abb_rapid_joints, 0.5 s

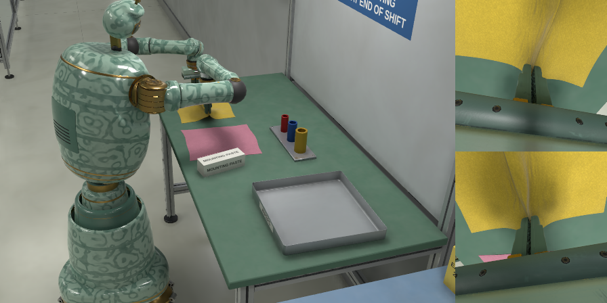R joints 97 21 -88 96 119 -110 45, 506 -52 40, -1 0 -100, 91 -41 -1, 2. L joints 95 27 -83 81 117 -111 -25, 593 141 41, 1 -1 -100, -91 40 -1, 3. Torso joints 212. Base. Camera -818 -1651 1048, 58 64 -50, 74 -67 0
T_ROB_R: MoveAbsJ [96.7,20.7,-88.0,96.4,118.9,-109.7,45.0], vmax, fine, tool0;
T_ROB_R: g_MoveTo 2.4;
T_ROB_L: MoveAbsJ [94.7,27.0,-82.6,80.7,117.3,-110.6,-25.0], vmax, fine, tool0;
T_ROB_L: g_MoveTo 3.2;
Set_torso [212.1];
Set_base [0.0,0.0,0.0];

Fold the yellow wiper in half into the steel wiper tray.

T_ROB_R: MoveAbsJ [112.0,20.5,-88.0,98.5,133.0,-115.8,50.3], vmax, fine, tool0;
T_ROB_R: g_MoveTo 1.3;
T_ROB_L: MoveAbsJ [106.3,29.3,-81.5,84.5,128.6,-117.4,-18.5], vmax, fine, tool0;
T_ROB_L: g_MoveTo 0.0;
Set_base [-0.2,0.1,0.0];
